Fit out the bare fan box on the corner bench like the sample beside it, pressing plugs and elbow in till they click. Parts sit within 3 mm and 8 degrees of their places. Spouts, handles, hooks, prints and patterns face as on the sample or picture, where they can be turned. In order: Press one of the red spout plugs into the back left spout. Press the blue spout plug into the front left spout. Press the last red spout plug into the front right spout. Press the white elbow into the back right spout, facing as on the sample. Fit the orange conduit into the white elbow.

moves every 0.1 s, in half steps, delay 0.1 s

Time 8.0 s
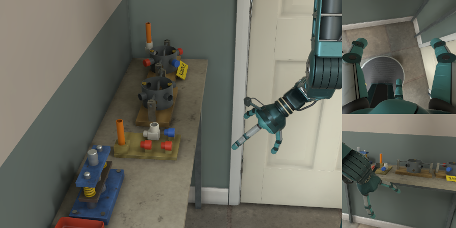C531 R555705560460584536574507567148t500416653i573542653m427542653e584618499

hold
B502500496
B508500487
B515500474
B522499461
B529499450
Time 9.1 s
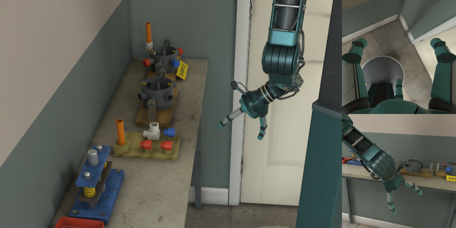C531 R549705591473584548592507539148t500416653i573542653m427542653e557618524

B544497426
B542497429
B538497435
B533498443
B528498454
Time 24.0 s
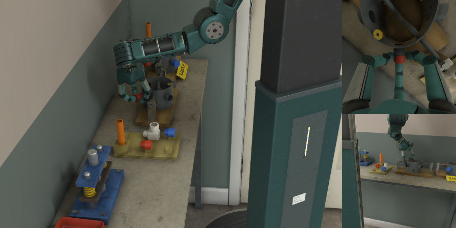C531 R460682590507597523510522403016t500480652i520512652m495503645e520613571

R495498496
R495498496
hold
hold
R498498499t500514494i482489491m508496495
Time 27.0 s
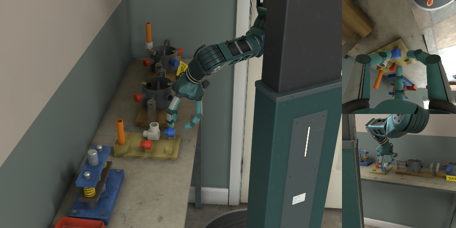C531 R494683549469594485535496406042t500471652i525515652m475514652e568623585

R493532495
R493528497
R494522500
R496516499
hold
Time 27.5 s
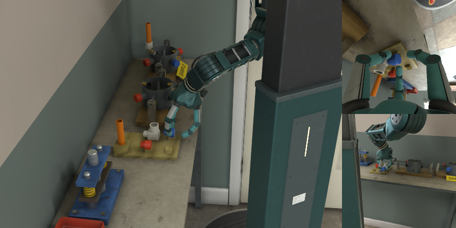C531 R492690549468593484535496406042t500471652i525515652m475514652e566623583

R500502500
R500500500
Rt500505500i496498500m504498500
Rt500511500i491495500m509495500
Rt500512500i490494500m510494500
Rt500507500i493496500m507496500
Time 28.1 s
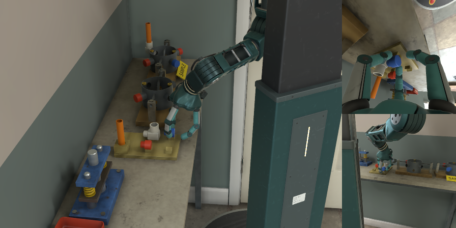C531 R492691549468593484535496406031t500476653i521512652m479512653e566623583

Rt500509495i491495494m512493493
Rt500519489i481489487m524486484
Rt500526484i475486480m532482476
Rt500520489i487493491m524486484
R500492500t500515492i499500500m519489489
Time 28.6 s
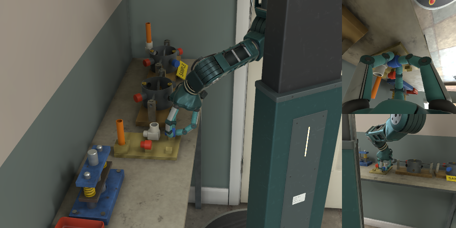C531 R492691548468593484535496406016t500478652i505503644m481511652e566623583

R500480500t500518491i497498498m522487487
R500466500
R500458500i496497497m523486486
R500464500m522486486
hold
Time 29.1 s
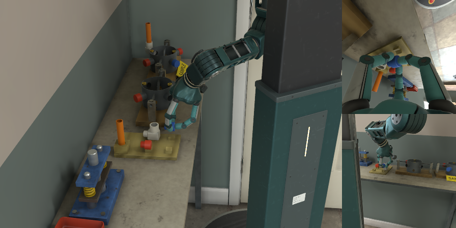C531 R492683548468593484535496406017t500478652i505503644m481511652e567623584

hold
R500500500
hold
R502496512498508499500
R505492530498522499500m522486486
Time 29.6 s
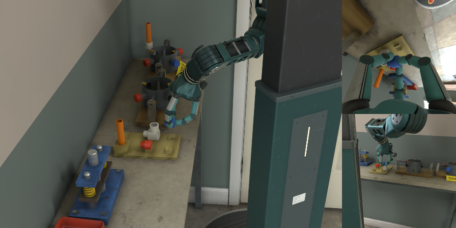C531 R492682549468593485533496406017t500478652i505503644m481511652e567623584

R506490543498532499500m522486486
R507490548498534499500m522486486
R507488548498534499500m522485486
R507488548498536499500m522485486
R507488548497536501500m522485486
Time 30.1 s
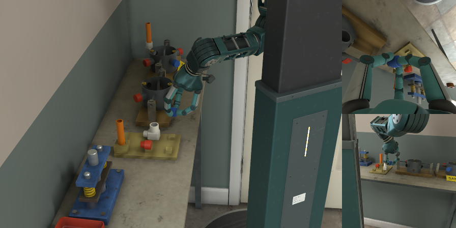C531 R494679562465593493502493400017t500478652i505503644m481511652e570623584

R507490548499536502500m522485486
R505490547499536502500m522485486
R505492547500534504500m522485486
R506500545501534507500m521485486
R505510543501532507500i496497497m521485486
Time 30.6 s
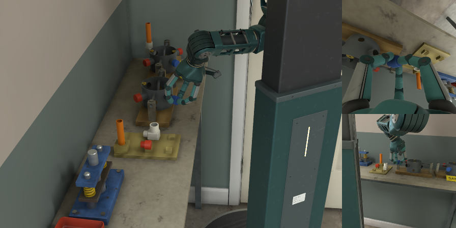C531 R496677575461592505469492405017t500478652i505503644m481511652e572623584

R499518534500524504500m521485486
R496526520501514503500m521484486
R494524509m521484487
R495514507m521484487
R495506507500500500500m521484487
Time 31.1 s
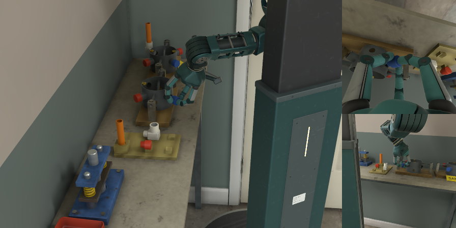C531 R495682581460591510458491410017t500478652i505503644m481511651e572623583

Rm521484487
Rm521484487
Ri496497498m521484487
Ri496497497m521484486
Ri496497497m521484486
R497500501i496497497m521483486
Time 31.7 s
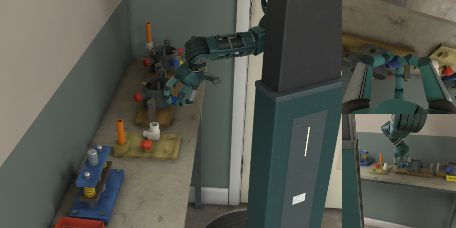C531 R495682581460591510458491410017t500478652i505503644m481511651e572623583

R497500503498500499500i496497497m521483486
R495500507t500519490i496496497m522483485
R494500509t500520490i495496496m522482485
R494500510i495495496m523482484
R491500512t499521490i494495496m523482484
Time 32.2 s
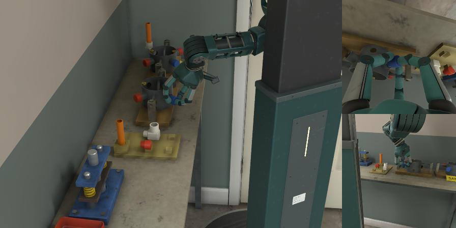C531 R493682583460591509458491410016t500478652i505503644m481511651e572623582

R490500513t499521489i493495495m524481483
R489500517t499522489i493494495m524481483
R486500518t499522488i492494494m525480482
R482498523t499525486i489492491m528479479
R479500526i487492490
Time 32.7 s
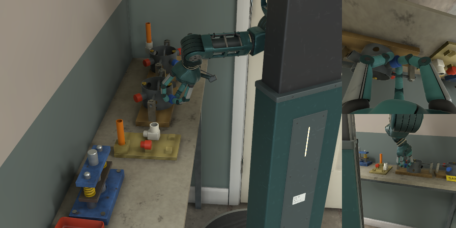C531 R492683585461592508459490409017t500478651i505503644m481511651e570623581

R483500521
R489500511
R497500503
R501498496
R505498493
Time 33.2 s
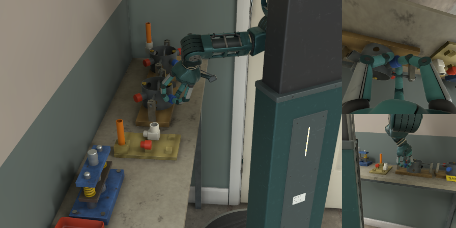C531 R492683585460591509458490410016t500478651i505503644m481511651e571623582

hold
hold
R501498498t500519490i491495493m524486485
R500498500t500507497i497498498m509495496
R500498500t500499500i501500500m499500500
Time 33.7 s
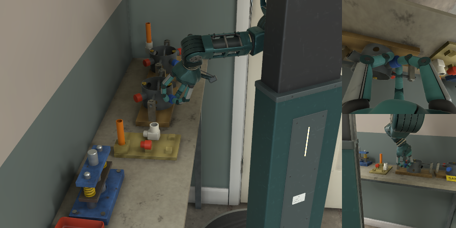C531 R492683585460591509458491410016t500478651i505503644m481511651e571623582

R501494498499502502500t500499500i501501500
R505466487491508505500t500499500i502501500m499501500
R507440473482514512500t500499499i503501500m499501499
R502442458474522517500t500499499i504502501m497502500
R495462447467528517500i509505504
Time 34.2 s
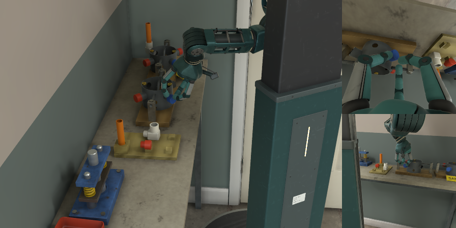C531 R493674581455589504452480414022t500475652i507504644m479512651e573623583

R487480441463532513500t500497501i513507506m497502501
R479492438461532510500i513508506
R477498435463534507500i511506505m498501501
R477500435462534504500
R477500433461534506500t500499500i504502501
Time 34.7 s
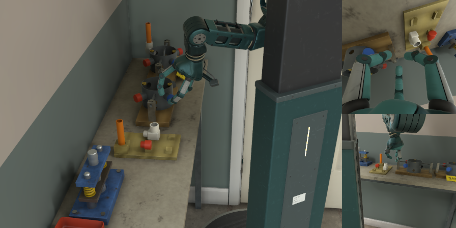C531 R488670563445583491433450445038t500472652i522513651m475514652e569623582

R477500433463536507500
R476500430465538501500i502501500
R474502429469538492500
R473506433478536480500
R474512440486534471500
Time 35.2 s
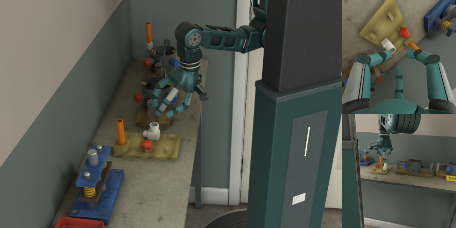C531 R481670544441580487421440489041t500471652i525514652m475514652e558624577

R478522448491532464500
R480532458496530462500
R485542473501524466500
R491548486504514474500
R496532494501506486500
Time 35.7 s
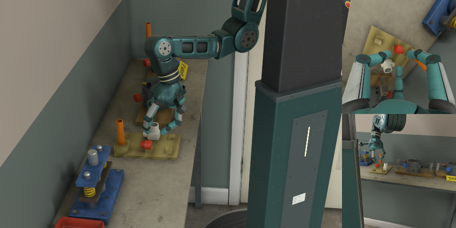C531 R477679533466594496407467514041t500471652i525515652m475514652e538619567

R498510499
hold
hold
R497516501502498501500
R494532500
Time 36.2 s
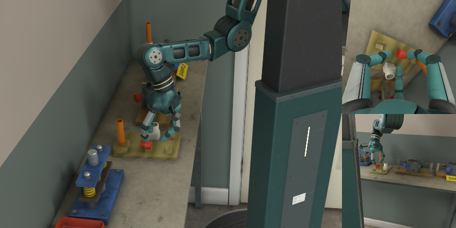C531 R476682533470595497406471516041t500471652i525515652m475514652e536619566

R494534500
R494530500
R496524500
R498516499
R500508500
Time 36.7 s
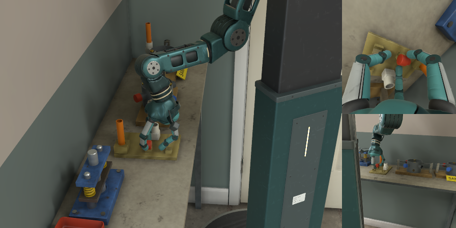C531 R475691533470595498406470515041t500471652i525515652m475514652e534618565

hold
hold
Rt500502500i499499500m502499500
Rt500508500i494496500m507496500
Rt500511500i491495500m510494500
Rt500511500i490494500m510494500
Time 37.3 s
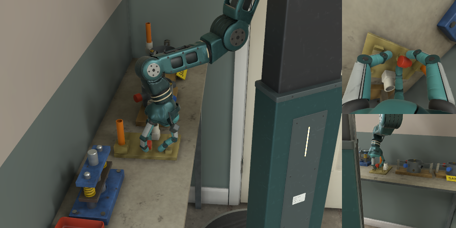C531 R475691533470595498406470515031t500477652i521512652m479512653e534618565

Rt500505500i501500500m500500499
Rt500500499i498499499m504498498
Rt500504497i490494495m512493494
Rt500513493i479488489m522487488
Rt500521488i469482480m532482479
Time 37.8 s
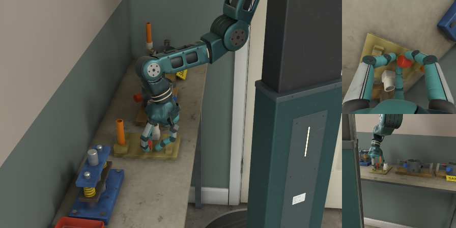C531 R475691533470595498406470515022t500487649i520512653m481511653e534618565

Rt500520488i466480476m535480475
Rt500511493
Rt500508496i465480475m534480475
R500498500t500507496
R500486500
